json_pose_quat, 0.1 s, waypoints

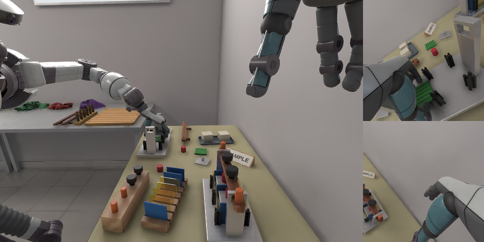R 680 -611 430, 0 0 -100, 100 0 0, 119, tips 21 -14 152, 30 130 154, 6 130 155. L 675 173 31, -1 -2 -100, -91 41 0, 36, tips 22 -19 142, 23 -96 143, 9 -54 91. Base. Camera 446 -784 461, 35 88 -32, 93 -37 -2
{"right": {"position": [0.680, -0.611, 0.430], "rotation": [0.000, -0.707, -0.707, 0.001], "gripper": 0.119, "thumb": [0.021, -0.014, 0.152], "index": [0.030, 0.130, 0.154], "middle": [0.006, 0.130, 0.155]}, "left": {"position": [0.675, 0.173, 0.031], "rotation": [0.010, 0.541, -0.841, 0.008], "gripper": 0.036, "thumb": [0.022, -0.019, 0.142], "index": [0.023, -0.096, 0.143], "middle": [0.009, -0.054, 0.091]}, "base": [0.000, 0.000, 0.000]}

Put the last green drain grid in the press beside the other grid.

{"right": {"position": [0.679, -0.611, 0.431], "rotation": [0.000, -0.707, -0.707, 0.000]}, "left": {"position": [0.677, 0.170, 0.052], "gripper": 0.034, "thumb": [0.023, -0.019, 0.140], "index": [0.023, -0.096, 0.142], "middle": [0.009, -0.054, 0.093]}}
